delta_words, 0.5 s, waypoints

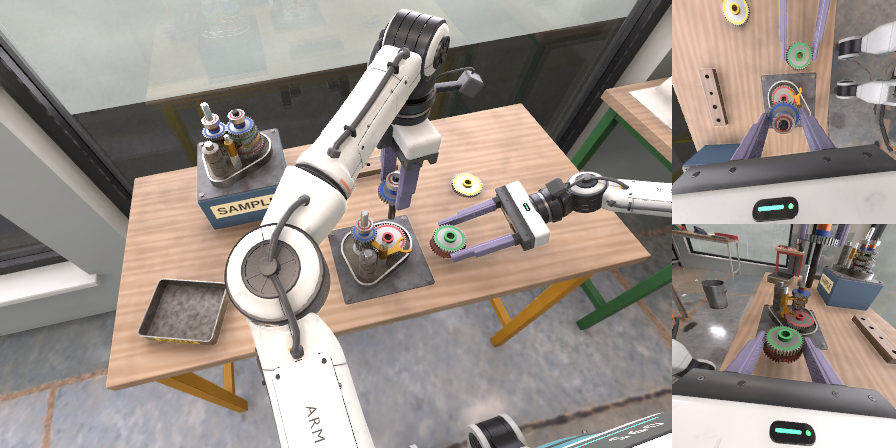R 209 625 375, -91 38 -15, -16 0 99, 68. L 82 476 393, 1 100 0, 31 0 -95, 56. Base. Camera 684, -4 83 56, 100 5 0

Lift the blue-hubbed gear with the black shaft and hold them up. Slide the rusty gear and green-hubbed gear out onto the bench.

R right 6 down 36 near 1 cw 1 close 10 L up 2 near 1 tipaway 0 close 10 B500500500
